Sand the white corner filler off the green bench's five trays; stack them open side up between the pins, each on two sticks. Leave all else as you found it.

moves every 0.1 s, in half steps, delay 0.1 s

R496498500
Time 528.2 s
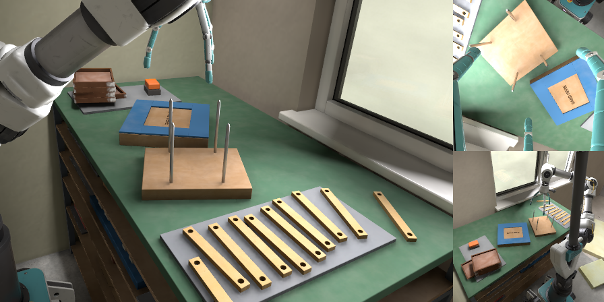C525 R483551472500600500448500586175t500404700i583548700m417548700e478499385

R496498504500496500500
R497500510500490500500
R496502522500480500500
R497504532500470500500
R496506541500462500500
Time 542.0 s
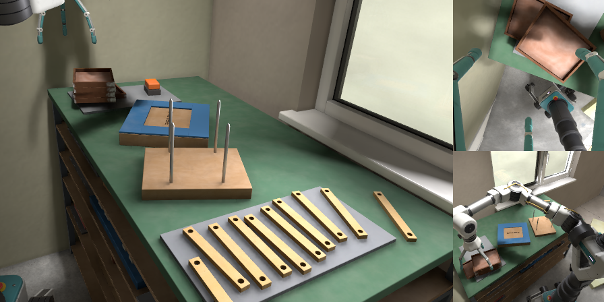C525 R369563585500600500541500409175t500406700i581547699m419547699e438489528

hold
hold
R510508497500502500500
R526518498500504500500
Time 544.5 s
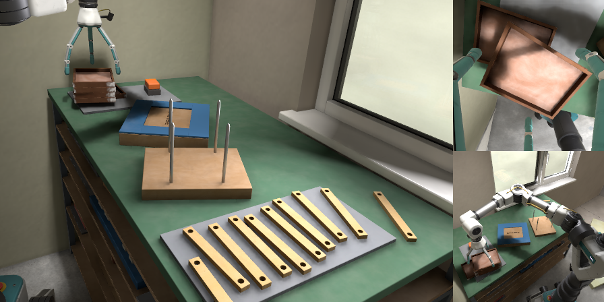C525 R390589585500600500532500405175t500406700i581547699m419547699e451501522

R500512498
hold
hold
hold
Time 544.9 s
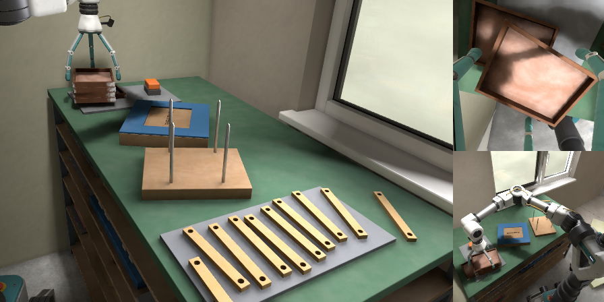C525 R390593585500600500532500405175t500406700i581547699m419547699e451502523

Rt500502499i497498500m503498500
Rt500507499i493496500m507496500
Rt500511500i490494500m510494500
Rt500513500i490494500m510494500
Rt500512500i490494500m510494500
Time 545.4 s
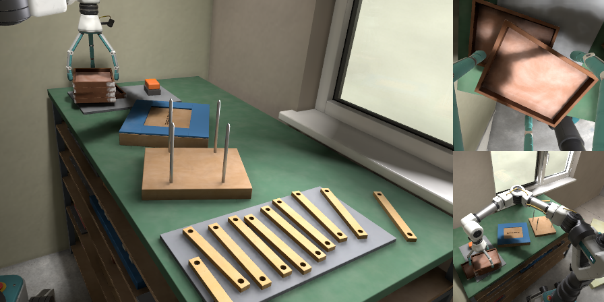C525 R390593585500600500532500405154t500416700i572542700m428542700e451503523

Rt500512500i500501500m499501500
Rt500503501i492496502m508497502
Rt500505502i483491503m517491503
Rt500507502i475487503m526487503
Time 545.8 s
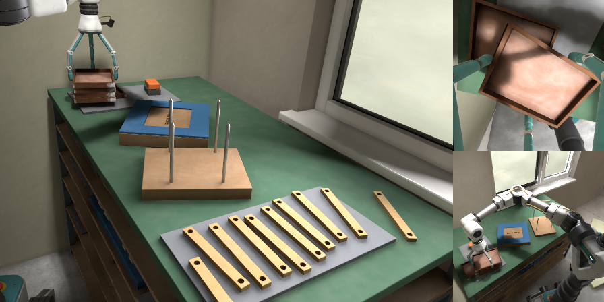C525 R390593585500600500532500405145t500425700i570540700m429540700e451503523

Rt500511502i479490503m521490503
Rt500511501i480492502
R498498496
hold
Rt500509501i479492502
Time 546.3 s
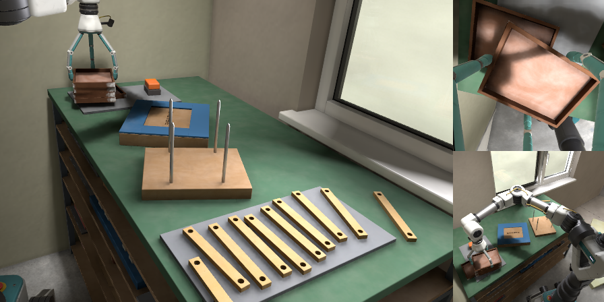C525 R390593585500600500532500405142t500427700i570538700m430538700e451503523

hold
R500488498
R500472498m522492502
R515460487500502500500
R541458468500506500500
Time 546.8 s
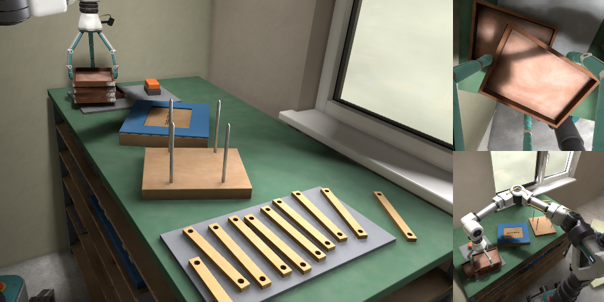C525 R390591585500600500532500405142t500427700i569538700m430538700e451502522

R574468447500508500500
R597482435500510500500
R608492426498512500500
R612496424498512500500i478492503m522493503
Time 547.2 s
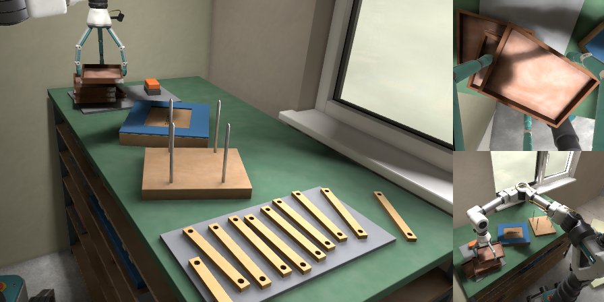C525 R402586578500600501527501404142t500427700i570538700m430538700e460501514

R612498424498512500500
R612496424500512498500
R612498424500512498500
R611498422500512498500
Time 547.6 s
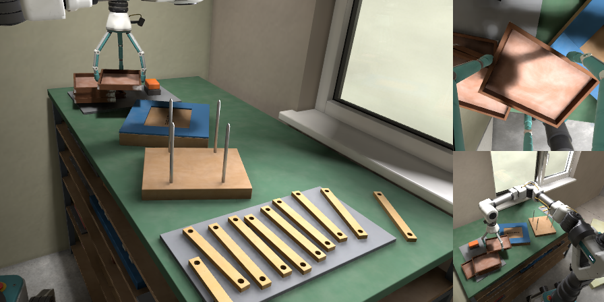C525 R421587565500600500521500402142t500427701i570538700m430539700e474506497

R611500422498514500500
R611504422498514500500
R612510424498514500500
R610518426500512498500i477493502m523493502
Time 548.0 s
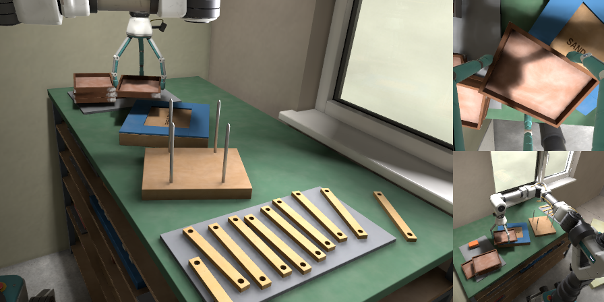C525 R440587553499600500513500401142t500427701i570538700m430539700e484512478

R606526428500512498500e518550392
R598532431500512498500
R581534443498510500500
R562530456498508498500
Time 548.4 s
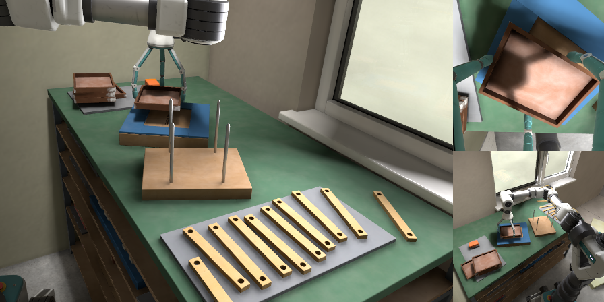C525 R457592542499600501506501400142t500428701i570539700m430539700e488520459

R540520470
hold
hold
hold
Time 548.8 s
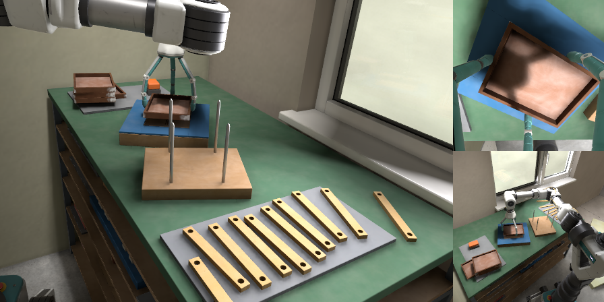C525 R464596537500600500503500400142t500428701i570539700m430539700e488523451

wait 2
Rt500507501i477494503m523493503
hold
R496496500
Ri476493502
hold
Rm524493502
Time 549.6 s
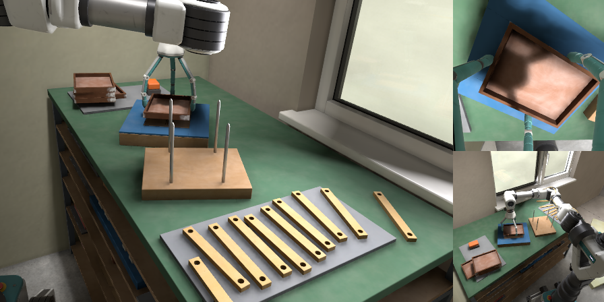C525 R464596537500600500503500400142t500428701i569540700m430540700e488523451

Rt500506500i477493502
Rm524494502
R498498498502500500500t500505501
R499508506504500498500
R499518512508500495500
R499524514507500493500
R499524508
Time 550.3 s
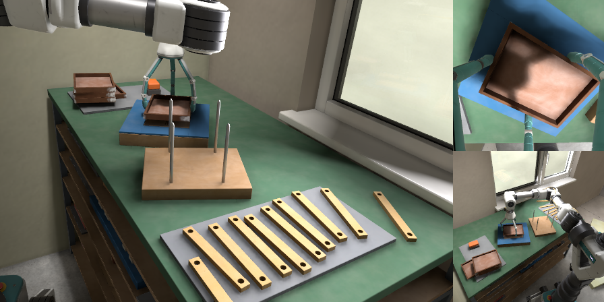C525 R464597538501600501503501400142t500428701i570540700m430540700e488523452

R496518500
R495512494
R493504493502500500500
R491500491
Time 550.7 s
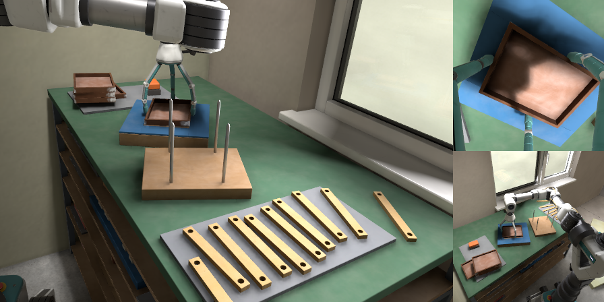C525 R464601540503600503503503400142t500428701i570540700m430540700e488523452

R491498491
hold
R497498494
R499498494500500502500t500505500
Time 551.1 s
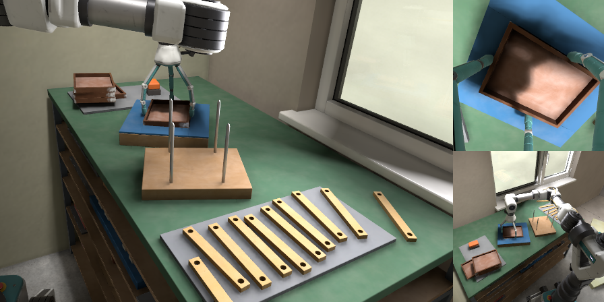C525 R463602539503600504503504400142t500428701i570539700m431540700e488523451

R500500496
R500500496498500504500
R500500496i476495503e500510496
R502500498e500512496
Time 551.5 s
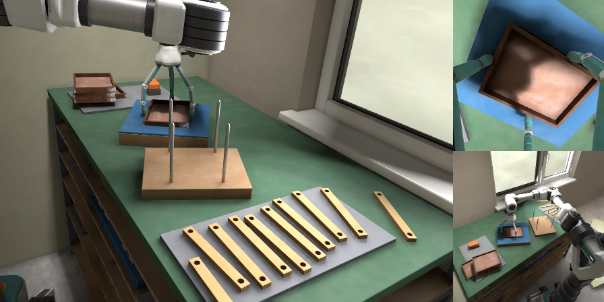C525 R463602539502600504503504400142t500427700i570539700m431539700e488523450

R502500498500500502500e500508496
R502500496500500502500t500505501
hold
hold
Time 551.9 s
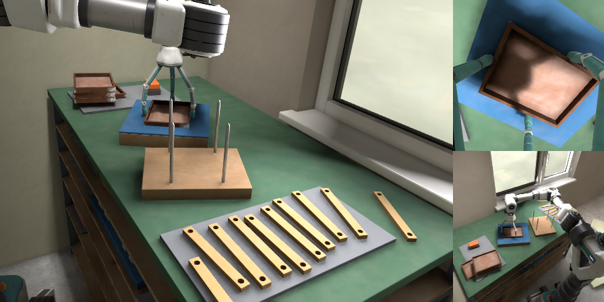C525 R464602539501600504503504400142t500427700i570539700m431539700e488525450

hold
Rt500504500i482496502m518496502
Rt500501500i494499501m506499501
Rt500499500i501500500m499500500
Rt500499500i501501500m499501500
Rt500498500i501502500m499502500
Rt500498500i502502500m499502500
Rt500492500i505504500m496503500
Rt500487500i508506500m492505500
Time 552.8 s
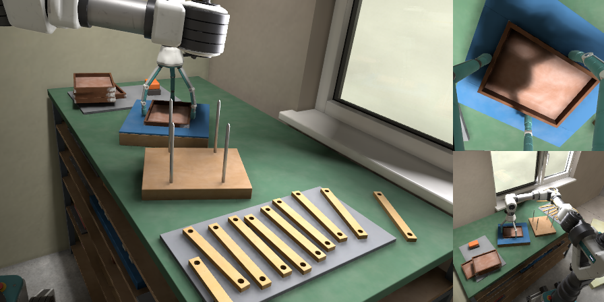C525 R464603538500600504503504400150t500423700i573540700m428541700e488525450

Rt500489500i505504500m494504500
Rt500494499i501502500m498502500
hold
hold
Rt500499500
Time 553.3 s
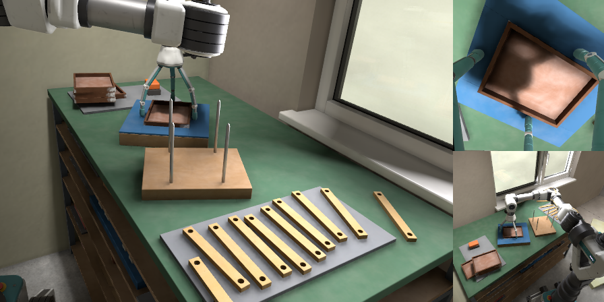C525 R464603538500600504503504400169t500409699i579546700m421545700e488525450

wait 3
R498478498t500506500i496498500m505497500
R496458502t500511500i491495500m509495500
R488442521500510500500t500512500i491495500m510494500
R478438546500522500500t500512500i491495500m510494500
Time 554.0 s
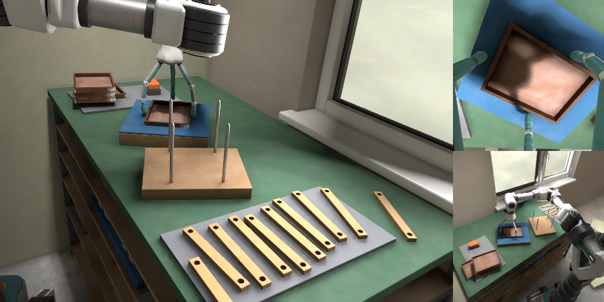C525 R464599539500600504503504400152t500418700i572542700m429541700e488524450

R468452573498536500500t500512500i491495500m510494500
R460468590498544502500t500512500i491495500m510494500
R457482598498548502500t500512500i491495500m510494500
R455486602500548500500t500512500i491495500m510494500
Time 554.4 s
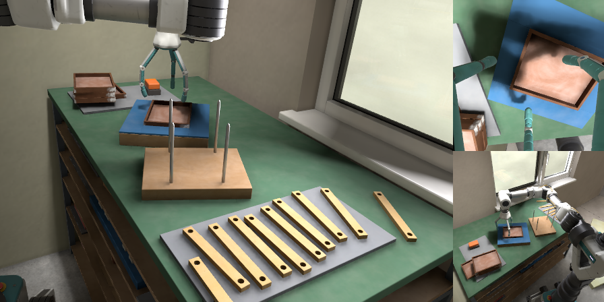C525 R459592551500600503483503401123t500434700i561535700m442533700e488519462

R455488602500550500500t500512500i491494500m510494500
R453488603500550500500t500505500i491494500m504498500e464458610
R453488603500550500500t500504500i492495500m504498500e458460608
R453488603500550500500i496498500m503498500e447464605
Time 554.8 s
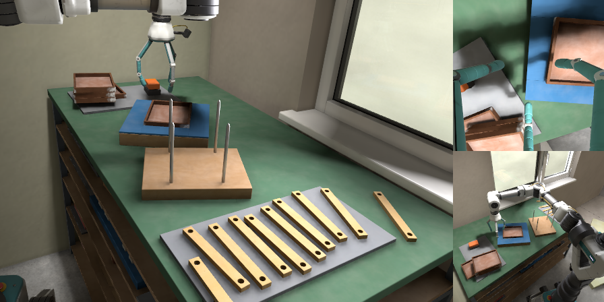C525 R452590568500600501456501410098t500446700i549528700m451528700e483512481

R455488602500550500500t500503500e441468604
R455488602500550500500t500507499i492496499m509495499e439474600
R455488602502550500500t500499500i499499500m501500500e433480598
R455488602502550500500t500497500e426488597
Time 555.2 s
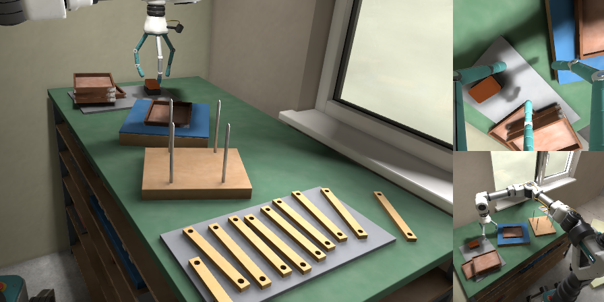C525 R445589585501600500432501426084t500452699i542525699m458524699e473505498

R455490602500550500500e416494598
R455492602500548502500i501501500
R455500598500546502500
R458512588502542500500
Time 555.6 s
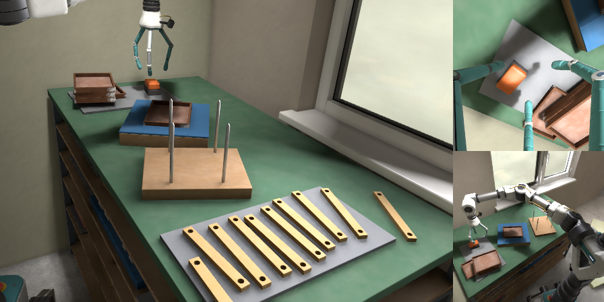C525 R437588603500600499414500448091t500447699i545526700m455526700e460503514

R470526563502532500500
R481534538502520500500
R491526515
hold
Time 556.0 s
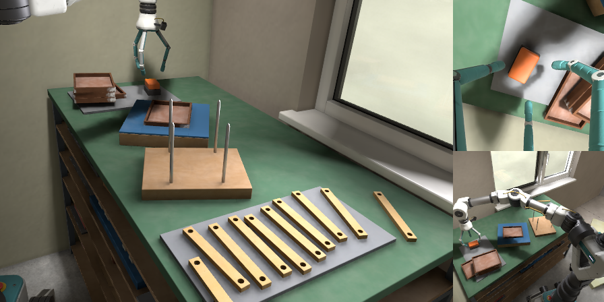C525 R433592613500600499407499464091t500447699i545526700m455526700e448506525

R498502498
hold
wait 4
R499496494
hold
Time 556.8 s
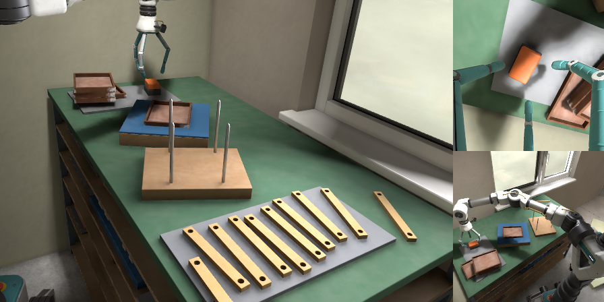C525 R433594614500600500406500465091t500447699i545526700m455526700e447508526

hold
hold
hold
R501510494500496500500
R503526490500494500500
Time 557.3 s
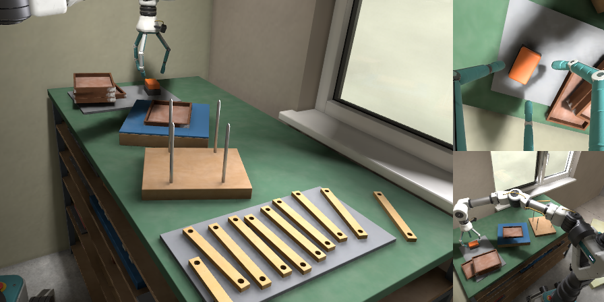C525 R433594614500600500407500465091t500447699i545526700m455526700e448507525

R505550488500494498500
R503564490502494498500
R501568492
R500562496
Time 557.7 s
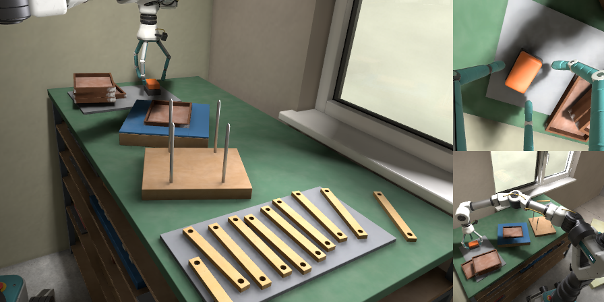C525 R434602612500600500408500461091t500447699i545526700m455526700e449510525

R500548496500500500500
R498536496
R498520496
hold
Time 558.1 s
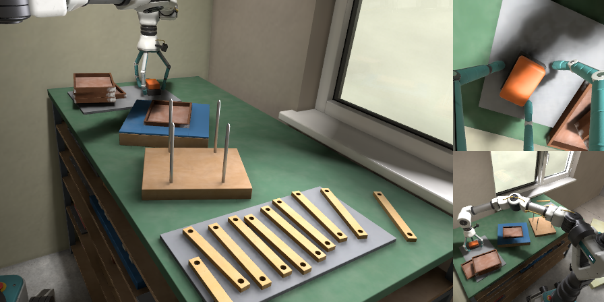C525 R434611612500600500408500461091t500447699i545526700m455526700e448515526

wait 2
Rt500503500i498499500m502499500
Rt500509500i493496500m507496500
Rt500512500i490494500m510494500
Rt500512500i490494500m510494500
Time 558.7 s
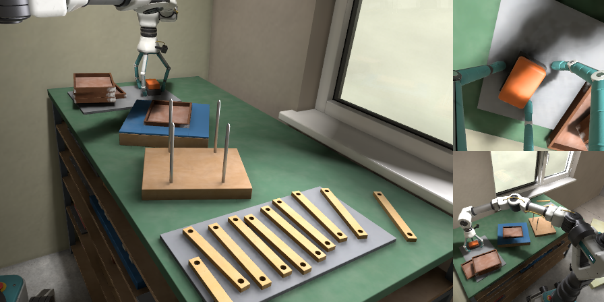C525 R434612612500600500408500461085t500451699i543525700m458525700e448516526

Rt500512500i489494500m510494500
Rt500499500i489494500m511494500
Rt500501499i499498499m501498499
Rt500514497i487490496m513490496
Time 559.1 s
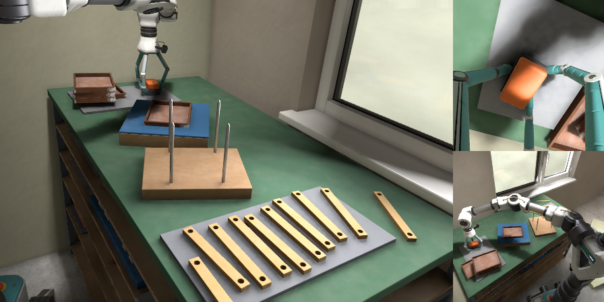C525 R434612612500600500408500461062t500460700i530520700m469520700e448516526

Rt500529493i475484491m524484491
Rt500536491i466478487m534478487
Rt500536490i476477489m525478489
Ri489476493m512477493
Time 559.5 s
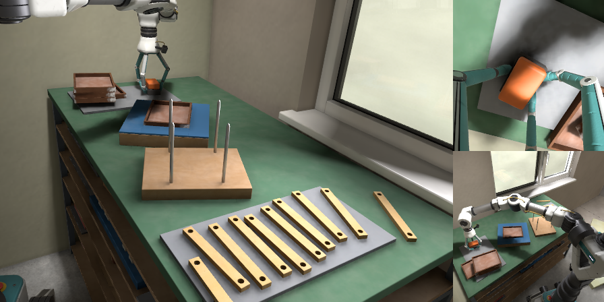C525 R434612612500600500408500461043t500461699i513518696m486518696e448516526

Rt500533491i496475495m504476495
Rt500534491i497474495m502475496
Ri498474495m501474496
Ri499474496m500475496
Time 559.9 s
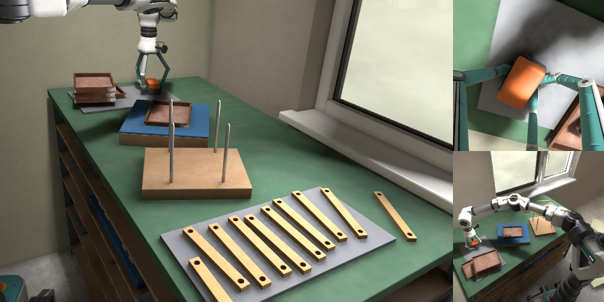C525 R434612612500600500408500461039t500460699i510516695m490516695e448516526

Ri500474496m499474496
R498486498i502474496m498474496
R498466498i503473496m497474496
R503440492500496500500i504473496m496474496
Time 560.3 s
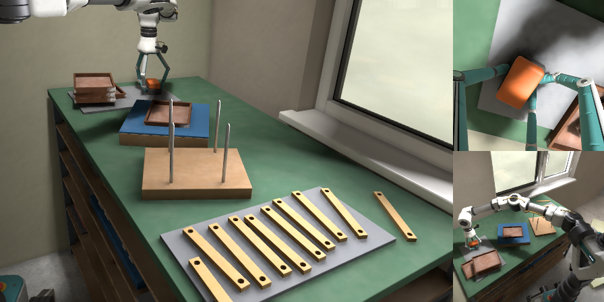C525 R434611612500600500408500461039t500458699i510515695m489515695e448516526

R514418481502490500500i505473496m495474496
R531416463502478500500
R549434447502466500500
R562456434502458500500e569476436
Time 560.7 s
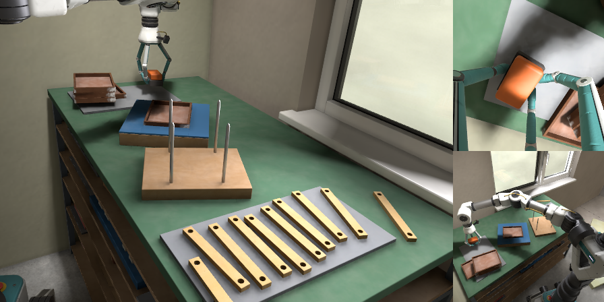C525 R436601610500600501410501456039t500457699i511514695m489514695e452510522

R568470430502452502500
R570474427502450502500
R570474425502450500500
R570476425504452500500
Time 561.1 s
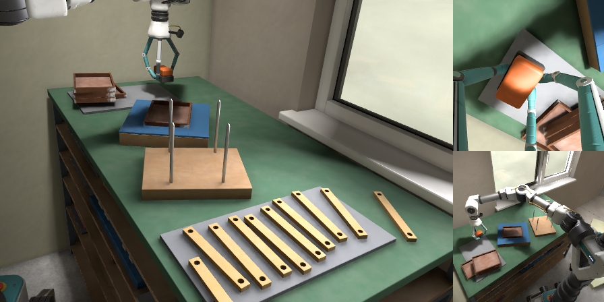C525 R447595600499600502424501435039t500457699i511514695m489513695e464507511

R572476425504452500500
R572478425502452500500
R572478425502450500500
R570482427502450500500t500538490i506474497m494475497
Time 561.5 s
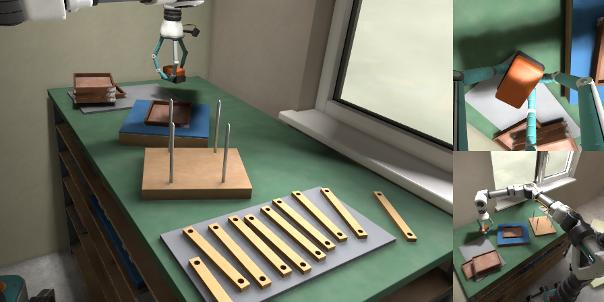C525 R459592588499600504445503417039t500457699i511514695m489513695e475508497

R572484425502450502500
R572486425502452502500
R572486425502452502500
R572488427502450502500
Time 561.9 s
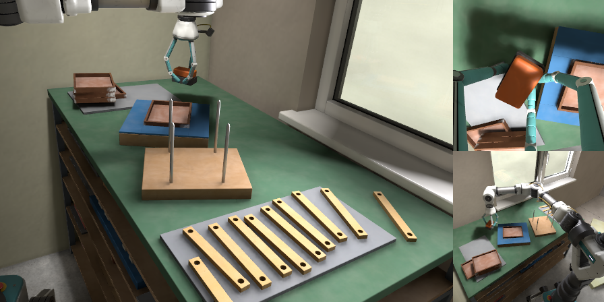C525 R471589576497600505471504405039t500457698i511513696m489513695e482511483

R572490427502450502500
R574494425502450502500
R574496425502452502500
R574496425502452502500
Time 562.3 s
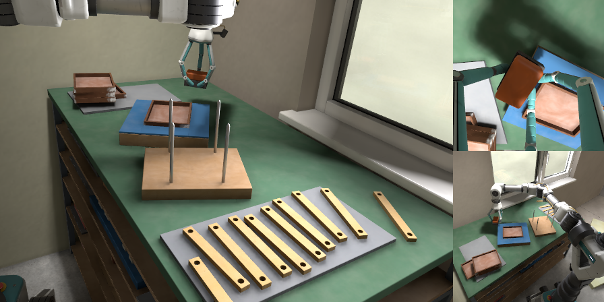C525 R483588565494600505498505400039t500457698i511513696m489513695e486515471

R572496425502450502500
R570502429502450502500e506522451
R563514436502450502500e502524460
R550534449502458502500
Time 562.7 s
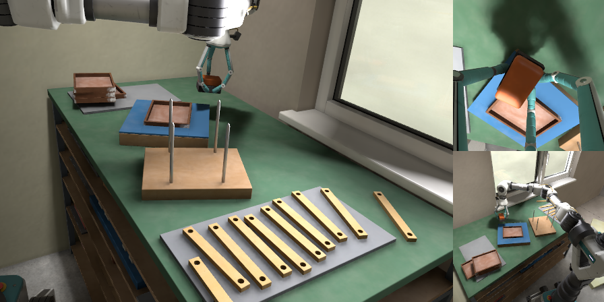C525 R495588553491599505526507404039t500457698i511513696m489513695e488519460

R529560469502468500500
R513572483
R503564492
R499542494500498500500
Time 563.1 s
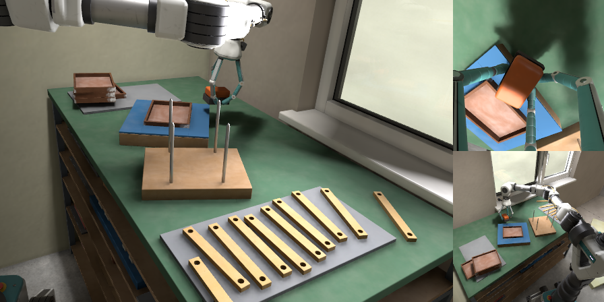C525 R502597547489599504545508411039t500457698i511513696m489513695e488521456

R498520496
hold
hold
hold
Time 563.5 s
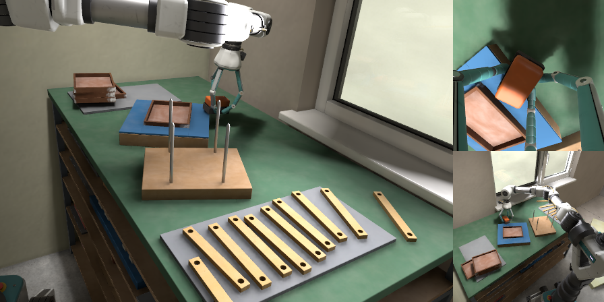C525 R502603546489599503546508411039t500457698i511513696m489513695e488521456

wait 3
R496494498
hold
hold
R495496470502492500500
R492496438502484500500
R476496412502480500500e501530418
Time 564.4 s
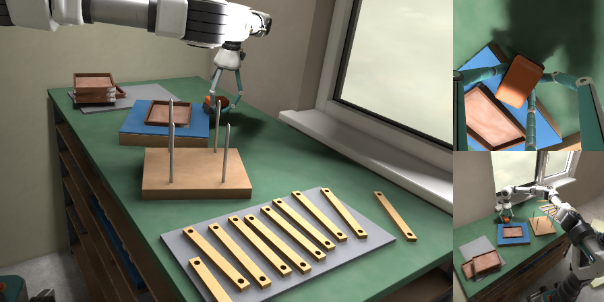C525 R502603546489599504546508412039t500457698i511513696m489513695e488522456

R457494405502480500500e496536408
R445496423502484500500
R449496450
R478496500
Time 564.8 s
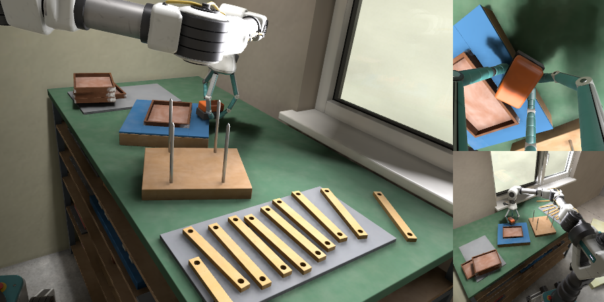C525 R497602532490599504556509418039t500457698i511513696m489513695e488527441

R506496548498500502500
R519496583t500538491i483483490m517484491
R521496597e502470608
R509494598
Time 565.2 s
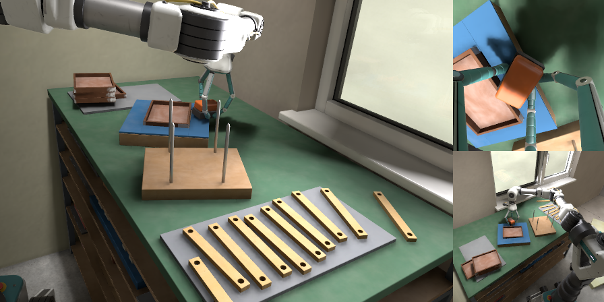C525 R496602536489599503557509418039t500457698i511514696m489514695e488525445

R494492593t500535492i488479492m512479492
R476492570i488480493m511481493
R461496538
R463498495
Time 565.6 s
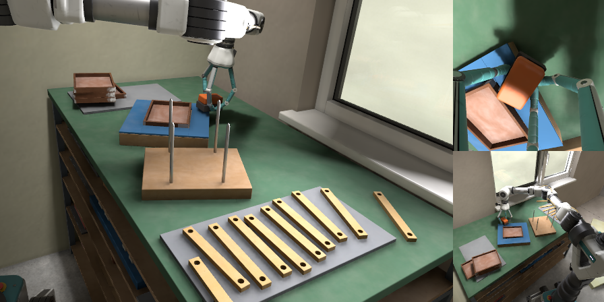C525 R496602552488599503557509418038t500460698i507516694m493516694e488520461

R478498462502502500500
R526496453500514500500
R561492458498524500500
R564490476498524500500
